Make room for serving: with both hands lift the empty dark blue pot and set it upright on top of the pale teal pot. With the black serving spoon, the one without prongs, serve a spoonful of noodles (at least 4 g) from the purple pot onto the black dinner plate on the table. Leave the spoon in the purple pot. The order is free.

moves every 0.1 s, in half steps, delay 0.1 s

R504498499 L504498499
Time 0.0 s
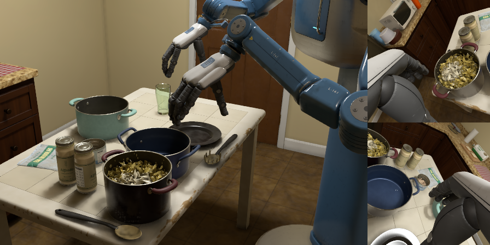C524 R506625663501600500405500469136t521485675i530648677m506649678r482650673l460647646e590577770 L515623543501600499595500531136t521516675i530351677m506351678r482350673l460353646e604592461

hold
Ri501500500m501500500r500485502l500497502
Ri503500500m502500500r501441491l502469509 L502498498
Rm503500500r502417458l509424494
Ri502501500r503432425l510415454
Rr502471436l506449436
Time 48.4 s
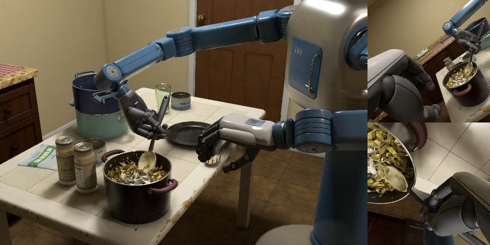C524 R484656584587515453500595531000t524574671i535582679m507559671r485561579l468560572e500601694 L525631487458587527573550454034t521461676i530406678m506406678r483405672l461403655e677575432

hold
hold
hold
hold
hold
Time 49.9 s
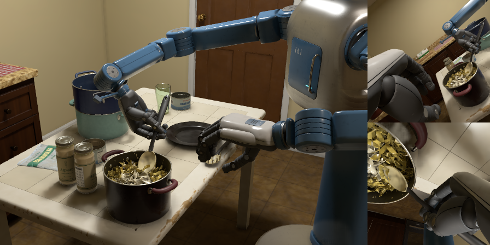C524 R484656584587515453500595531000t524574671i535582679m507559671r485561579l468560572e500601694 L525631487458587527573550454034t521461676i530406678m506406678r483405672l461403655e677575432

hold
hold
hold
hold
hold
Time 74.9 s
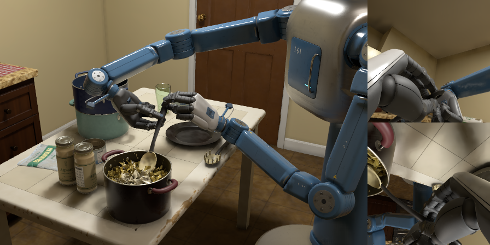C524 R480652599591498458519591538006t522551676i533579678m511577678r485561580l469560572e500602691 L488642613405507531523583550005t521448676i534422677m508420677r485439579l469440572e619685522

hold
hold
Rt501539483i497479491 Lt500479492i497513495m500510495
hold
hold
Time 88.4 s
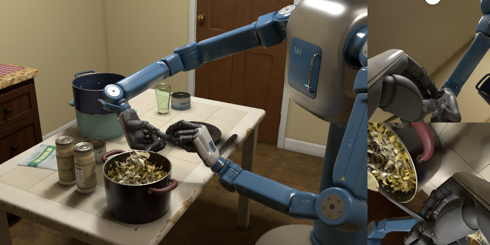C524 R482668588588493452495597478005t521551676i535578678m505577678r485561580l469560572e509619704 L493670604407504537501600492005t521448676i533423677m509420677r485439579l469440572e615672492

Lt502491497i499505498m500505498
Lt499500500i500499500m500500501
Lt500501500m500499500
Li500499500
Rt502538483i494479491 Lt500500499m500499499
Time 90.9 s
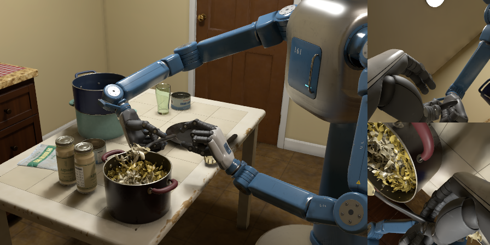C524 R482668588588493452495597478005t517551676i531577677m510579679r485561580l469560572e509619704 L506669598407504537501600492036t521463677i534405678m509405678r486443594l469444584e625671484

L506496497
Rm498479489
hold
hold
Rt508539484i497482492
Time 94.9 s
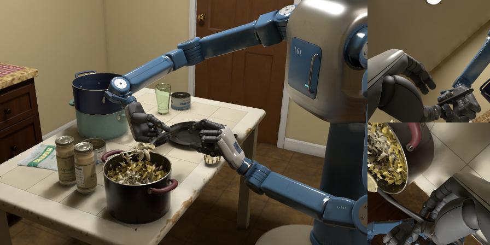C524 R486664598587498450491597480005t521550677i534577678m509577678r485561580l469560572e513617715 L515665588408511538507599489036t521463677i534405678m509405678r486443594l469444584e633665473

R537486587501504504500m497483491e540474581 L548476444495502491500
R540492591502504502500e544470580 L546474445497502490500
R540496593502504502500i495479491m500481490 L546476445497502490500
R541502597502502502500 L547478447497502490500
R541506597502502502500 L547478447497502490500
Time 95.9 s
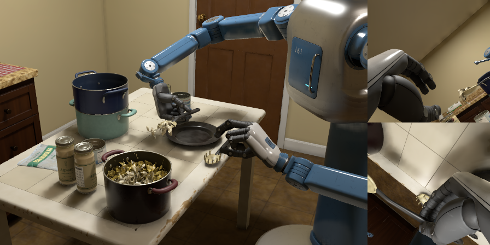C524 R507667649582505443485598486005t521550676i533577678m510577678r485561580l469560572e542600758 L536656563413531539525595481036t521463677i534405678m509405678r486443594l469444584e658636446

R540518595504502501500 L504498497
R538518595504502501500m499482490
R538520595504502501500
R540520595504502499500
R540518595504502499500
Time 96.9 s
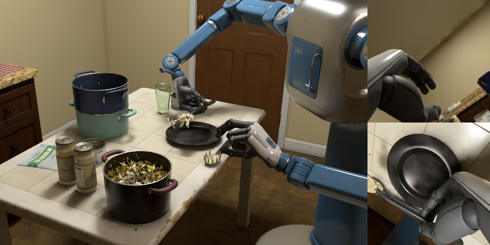C524 R526679702578512439482598496005t521550676i532577678m512577678r485561580l469560572e570578776 L537656562413531538525595480036t521463677i534405678m509405678r486443594l469444584e659634445

R537516584513502504500
R533516576515502506500
R530512566515502506500e527478508
R526510553515500504500
R518508540511500504500
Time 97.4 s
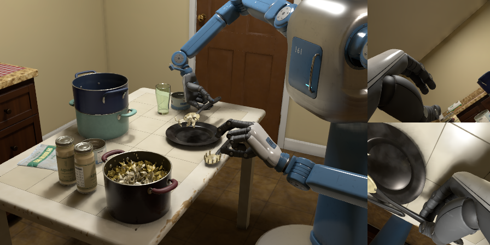C524 R535684723576522438478597508005t521550676i532577678m512577678r485561580l469560572e578568779 L537656562413531538525595480036t521463677i534405678m509405678r486443594l469444584e659634445

R514504526508500503500
R508500515i497481491
R505498507
hold
hold
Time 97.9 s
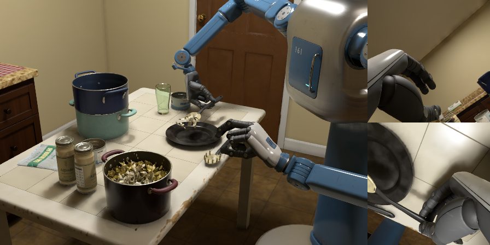C524 R537686729575526439477596513005t521550676i533577678m512577678r485561580l469560572e581565780 L537656562413531538525595480036t521463677i534405678m509405678r486443594l469444584e659634445

hold
hold
Rt505540482i496482492m495481489
hold
hold
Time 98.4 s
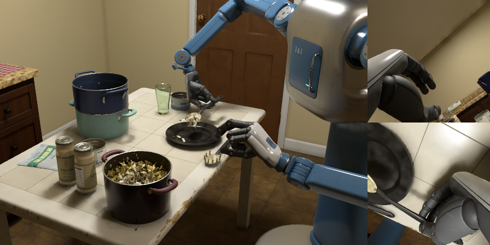C524 R537686729575526440477596513005t521550676i534577678m507577678r485561580l469560572e581565780 L537656562413531538525595480036t521463677i534405678m509405678r486443594l469444584e659634445

hold
hold
hold
R500494498505498503500
R496492499509496507500t504540483i496480492
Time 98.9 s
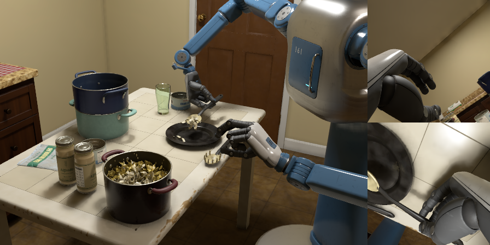C524 R537686729575526440477596513005t522550676i534577678m504576677r485561580l469560572e581565780 L537656562413531538525595480036t521463677i534405678m509405678r486443594l469444584e659634445

R490486498514492512500
R487480496518488515500
R485478496523486517500
R483476496525486519500t502540482
R481476495527486518500
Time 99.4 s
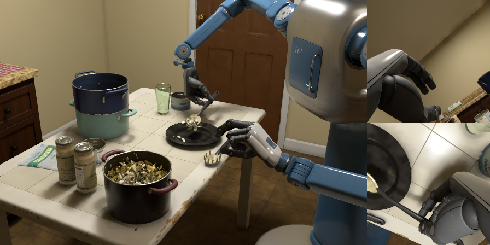C524 R533683729576545453463589526005t522550676i535577678m504576677r485561580l469560572e584561780 L537656562413531538525595480036t521463677i534405678m509405678r486443594l469444584e659634445

R483478494525486519500
R483480494521484521500
R485480494519482521500
R487482492517480522500
R487484492513478522500
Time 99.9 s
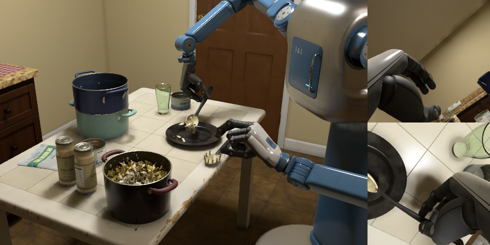C524 R527679730570568477442573537005t522550676i535577678m504576677r485561580l469560572e587556780 L537656562413531538525595480036t521463677i534405678m509405678r486443594l469444584e659634445

R487484492512478525500
R487486492510478525500t501540483i494480491m503481490
R489488492510478525500
R489486492510478525500m504480489
R489486492510478525500
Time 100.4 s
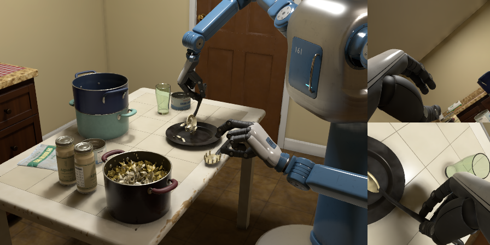C524 R522677729555584499420553529005t521550676i534577678m502575677r485561580l469560572e591552780 L537656562413531538525595480036t521463677i534405678m509405678r486443594l469444584e659634445

R491488491512478525500t501540482i495479491m502481490
R491488493512478525500m496486493
R489488494510478525500i495481491m498483491e518494501
R491490493509478523500m501481489
R491490493512478525500t505540483i495482492m498480490
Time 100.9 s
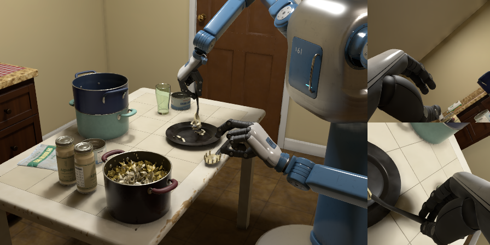C524 R517674728532593518406530514005t517551676i534575677m509579678r485561580l469560572e595548780 L537656562413531538525595480036t521463677i534405678m509405678r486443594l469444584e659634445

R491490493512476525500
R491490493510478525500t507540483m501478489
R491490495509480523500
R491490495509480521500
R495492497506486515500t508541482m505478487
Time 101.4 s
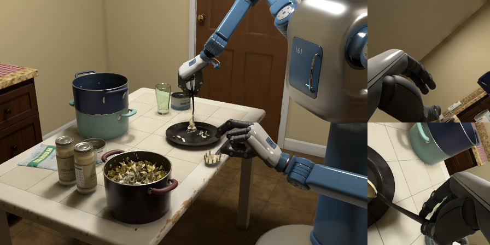C524 R512672727506594532400508495005t517550676i533576678m501576678r485561580l469560572e599546780 L537656562413531538525595480036t521463677i534405678m509405678r486443594l469444584e659634445

R499496496503492510500
R500496498i495480491m503479488
Rm499482490
R502498500500500500500i496481491m496484492
hold
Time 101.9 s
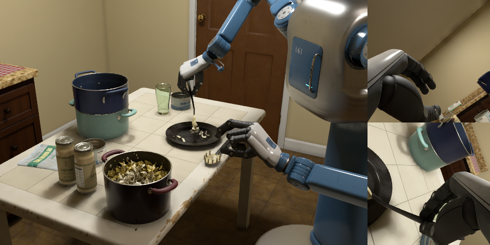C524 R511671727498594535401502490005t519550676i532575678m511577678r485561580l469560572e600546780 L537656562413531538525595480036t521463677i534405678m509405678r486443594l469444584e659634445

Ri497482492m498482491
Rt507541482m499480489
hold
Rt507541482m496482490
hold
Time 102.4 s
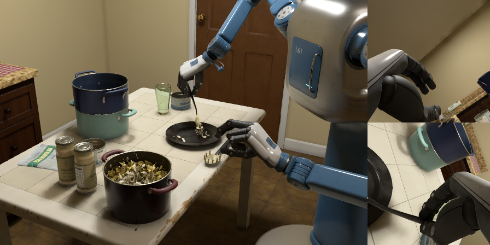C524 R511672727498594535401502490005t519550676i534574677m514578678r485561580l469560572e600546780 L537656562413531538525595480036t521463677i534405678m509405678r486443594l469444584e659634445

hold
Rt509541482m496480490
hold
hold
hold
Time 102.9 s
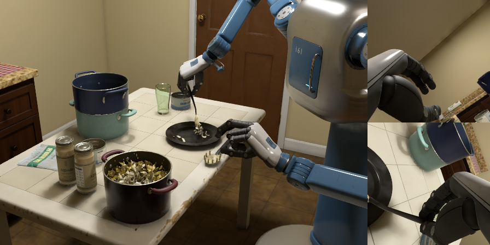C524 R511672727498594535401502490005t519550676i534574677m512578678r485561580l469560572e600546780 L537656562413531538525595480036t521463677i534405678m509405678r486443594l469444584e659634445

R502496498499504496500
R502496498501508492500
R504496497502516484500t510541482m495480489
R505498495501522478500
R505498493502524475500
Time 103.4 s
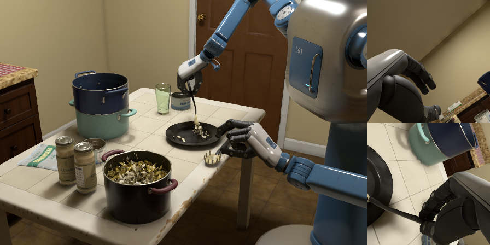C524 R512672727510593535401511499005t519550676i534575677m512578678r485561580l469560572e597548780 L537656562413531538525595480036t521463677i534405678m509405678r486443594l469444584e659634445

R505498495502526473500
R506498497502526471500t511541482i496483493m496479489
R506498497504526471500
R507498495504526471500
R507500495502524473500
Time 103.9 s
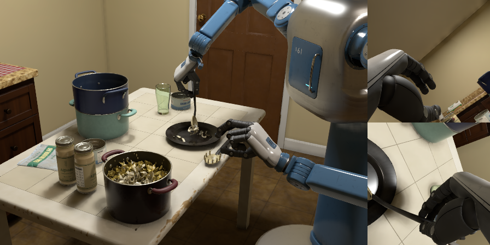C524 R514672726541586530409535523005t520550676i535576678m511578678r485561580l469560572e585558780 L537656562413531538525595480036t521463677i534405678m509405678r486443594l469444584e659634445

R505500495502524473500
R506500497502526473500
R508502497500526474500
R511506494498526474500t511541481i494482491
R513508494494528475500
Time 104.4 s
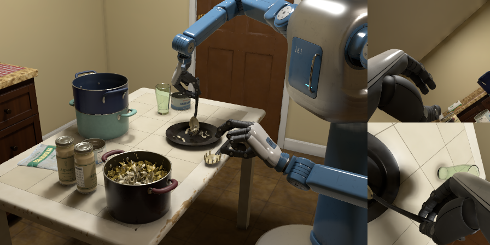C524 R517672725566573517428555543005t520550676i535576678m511578678r485561580l469560572e575569778 L537656562413531538525595480036t521463677i534405678m509405678r486443594l469444584e659634445

R513510494495528477500
R515510494493528477500
R517512493493528477500
R515512494493528479500
R515512494493528479500
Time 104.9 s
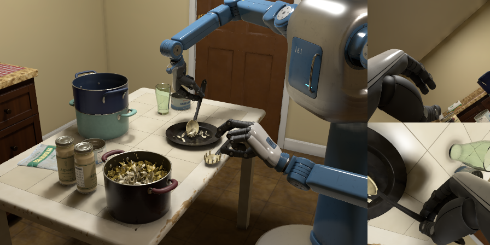C524 R522675722582556492456572555005t521551676i532578678m511578678r485561580l469560572e569575776 L537656562413531538525595480036t521463677i534405678m509405678r486443594l469444584e659634445

R517512493493528477500
R519512495493528477500
R518512495493526479500t510540482i497481492m496479488
R518510497495524481500
R519508505496518484500
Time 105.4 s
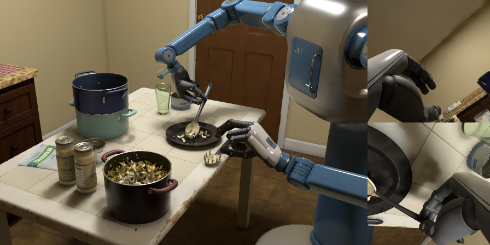C524 R526678719587537466487582556005t521551676i533577678m512578678r485561580l469560572e567579775 L537656562413531538525595480036t521463677i534405678m509405678r486443594l469444584e659634445

R518506515497514490500
R519504521497508494500
R520502525497504496500
R518502528497504496500
R516502528498504498500i497482493m495477487
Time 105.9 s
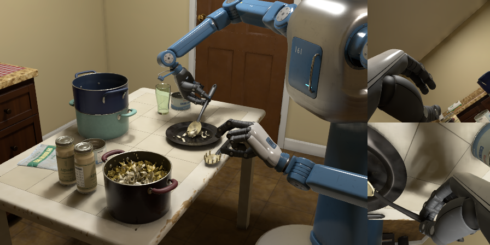C524 R531679724585528456500585553005t521551676i533577678m512578678r485561580l469560572e568578776 L537656562413531538525595480036t521463677i534405678m509405678r486443594l469444584e659634445

R518500526496504499500
R520498523494502501500
R517494522491502505500
R515492520487502508500
R515490518483502511500m500479488
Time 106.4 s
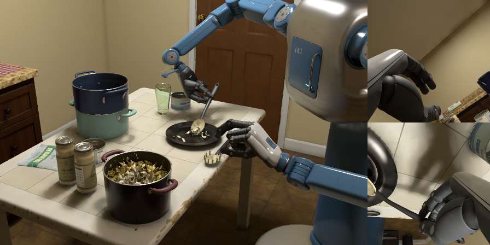C524 R535679731584526451500589546005t522551676i534577678m507577678r485561580l469560572e573572777 L537656562413531538525595480036t521463677i534405678m509405678r486443594l469444584e659634445

R515490518483502511500
R512492512487500508500
R507494507493500505500i495479491m504483491
R505496503
Rt504541482
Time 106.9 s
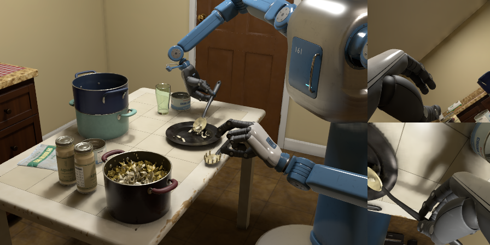C524 R537678734582525448494593536005t526551676i536579679m507575677r485561580l469560572e577566779 L537656562413531538525595480036t521463677i534405678m509405678r486443594l469444584e659634445

hold
hold
R502496500498500500500t500541482m497483490
hold
hold
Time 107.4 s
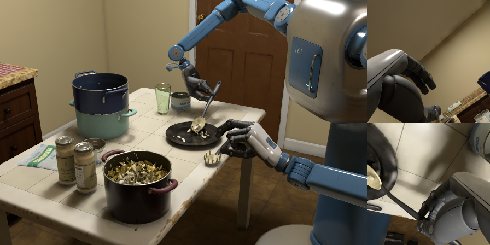C524 R538678734582524448494594535005t527551676i536579679m509575677r485561580l469560572e578565779 L537656562413531538525595480036t521463677i534405678m509405678r486443594l469444584e659634445

R502498498
hold
Rt500540482
hold
hold
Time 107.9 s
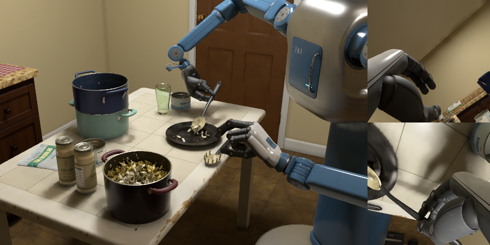C524 R537678734582524448494594535005t526551676i536578679m508575677r485561580l469560572e578566779 L537656562413531538525595480036t521463677i534405678m509405678r486443594l469444584e659634445

Rt499540482m499484491
hold
hold
hold
Rt499540482m501483490
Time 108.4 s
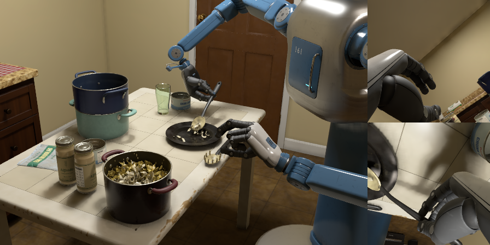C524 R537678734582524448494594535005t525551676i536578679m506575677r485561580l469560572e578566779 L537656562413531538525595480036t521463677i534405678m509405678r486443594l469444584e659634445

hold
hold
Rt498540482
hold
hold
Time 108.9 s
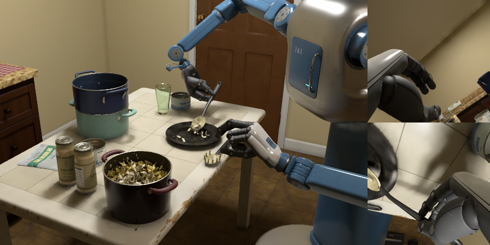C524 R537678734582524448494594535005t525551676i535578679m506575677r485561580l469560572e578566779 L537656562413531538525595480036t521463677i534405678m509405678r486443594l469444584e659634445

Rt497540482
hold
hold
hold
hold
